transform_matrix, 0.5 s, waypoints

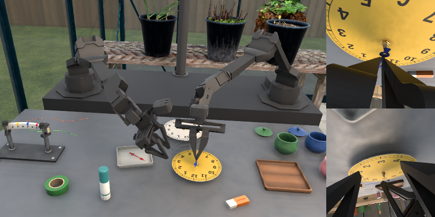R 560 -31 876, 4 68 -74, -100 5 -1, 51. L 573 60 872, 62 -7 -78, 16 99 4, 3. Camera 1266 -6 1387, -89 -5 -46, -7 100 3
right matrix: -0.028 -0.999 0.040 0.560 -0.736 0.048 0.676 -0.031 -0.677 -0.010 -0.736 0.876; gripper: 0.051
left matrix: -0.766 0.159 0.623 0.573 0.148 0.986 -0.070 0.060 -0.626 0.039 -0.779 0.872; gripper: 0.003

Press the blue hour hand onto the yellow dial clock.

right matrix: -0.027 -0.999 0.039 0.560 -0.736 0.046 0.675 -0.031 -0.676 -0.010 -0.737 0.876; gripper: 0.050
left matrix: -0.762 0.156 0.628 0.579 0.144 0.987 -0.071 0.060 -0.631 0.037 -0.775 0.869; gripper: 0.001
